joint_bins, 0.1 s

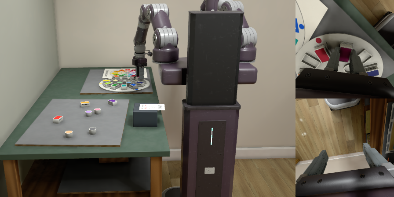R joints -24 39 17 103 0 21 24, 412 -35 77, 0 0 -100, 0 100 0, 94. L joints 14 46 35 59 0 39 106, 528 305 47, 1 0 -100, -87 -50 -1, 28. Torso joints 734. Base. Camera -1643 347 637, 95 -4 -32, -4 -100 0

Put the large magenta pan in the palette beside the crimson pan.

128 128 128 128 128 128 128 255 128 129 128 127 128 128 128 64 128 128 128 128
